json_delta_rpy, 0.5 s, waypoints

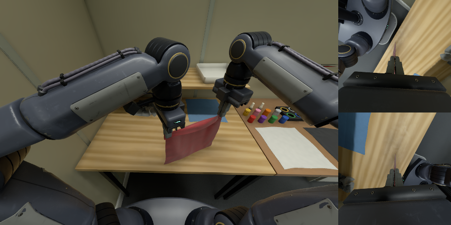R 377 -204 255, 0 0 -100, -91 -42 0, 2. L 280 5 256, 0 0 -100, 90 43 0, 2. Base. Head 0 42. Camera 55 -1 549, 74 0 -67, 0 -100 0

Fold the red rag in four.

{"right": {"position": {"x": 0.3, "y": 1.0, "z": -0.2}, "grip": 0.04}, "left": {"position": {"x": 0.2, "y": 1.5, "z": -0.5}, "grip": 0.04}, "head": {"pan": 0.0, "tilt": 0.1}}
